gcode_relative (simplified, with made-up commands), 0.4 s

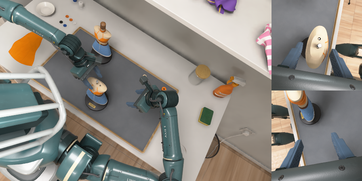R 371 -249 268, 2 51 -86, 100 -6 -1, 61. L 343 -63 255, 0 -50 -87, -100 0 0, 59. Base. Camera 56 -276 1074, 40 4 -92, 52 -84 18

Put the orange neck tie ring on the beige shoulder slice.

T1 G91 G1 X63.6 Y-26.7 Z-47.1 A0.1 B0.2 C-14.3 S52.2
T2 G91 G1 X6.3 Y75.5 Z20.7
